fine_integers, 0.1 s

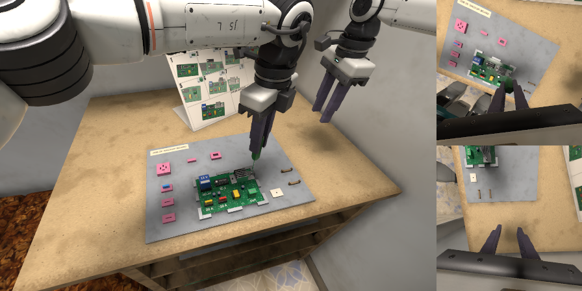R 580 -339 160, 0 0 -100, 100 0 0, 44. L 464 -125 160, 0 -1 -100, 68 -73 0, 20. Base. Head -4 46. Camera 150 -6 490, 69 -5 -72, -7 -100 0
57963,-33868,16027,-22221,-22200,12,4357,46363,-12533,16038,29164,11557,-65,1967,0,0,0,-688,8042

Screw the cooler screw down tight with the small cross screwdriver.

57944,-33886,16014,-22221,-22198,13,4357,46360,-12533,15838,27131,15738,-54,0,13,-3,1,-689,8040
